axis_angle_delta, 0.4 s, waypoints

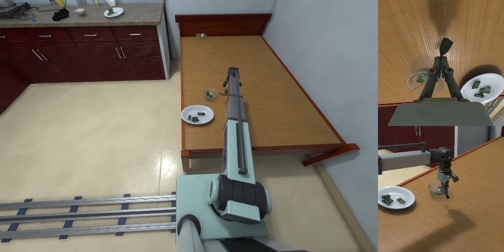R 887 -212 520, 0 0 -100, -99 12 0, 1. Camera 24 167 1345, 54 -2 -84, -4 -100 0

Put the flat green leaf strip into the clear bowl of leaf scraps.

position: 4.6 9.2 2.1; rotation: -0.01 0.01 -1.00 8.6; gripper: 0.0
